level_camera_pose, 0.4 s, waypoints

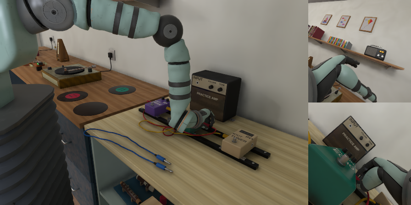R 217 432 800, 43 82 38, 61 -57 55, 8, tips 10 27 104, 16 48 105, 2 46 105. L -578 57 1097, 98 14 14, 7 41 -91, 81, tips 13 10 103, 18 -89 104, 3 -89 105. Camera 1234, 0 39 92, 100 0 0
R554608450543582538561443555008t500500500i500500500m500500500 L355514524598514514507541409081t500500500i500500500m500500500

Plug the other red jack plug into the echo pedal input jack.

R556608448543582538561443555014t500497500i498503500m500503500 L355514525
